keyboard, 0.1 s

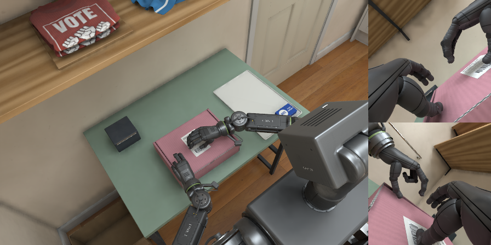R -54 967 536, -67 71 -22, -67 -70 -24, 48, tips 11 8 102, 17 70 105, 4 70 105, -11 70 103, -23 72 92. L -117 969 471, -35 67 65, 32 74 -59, 42, tips 12 -15 104, 20 -69 105, 5 -69 105, -8 -34 56, -18 -33 50. Base. Camera 1875, -9 82 56, 99 11 0

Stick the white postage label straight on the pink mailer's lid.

R> a5 f3 s2 z11 L> z13 thumb 0 1 -1
